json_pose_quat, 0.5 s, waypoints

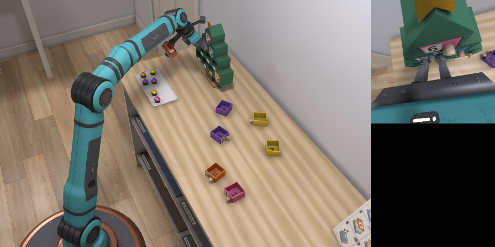R 944 201 193, 57 -18 -80, -30 -95 0, 24. Base. Camera -168 -968 1322, 45 54 -71, 75 -67 -3
{"arm": {"position": [0.944, 0.201, 0.193], "rotation": [0.046, 0.938, -0.147, 0.311], "gripper": 0.024}, "base": [0.000, 0.000, 0.000]}

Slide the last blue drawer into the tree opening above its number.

{"arm": {"position": [0.929, 0.206, 0.193], "rotation": [0.048, 0.937, -0.151, 0.311], "gripper": 0.028}, "base": [0.000, 0.000, -0.001]}
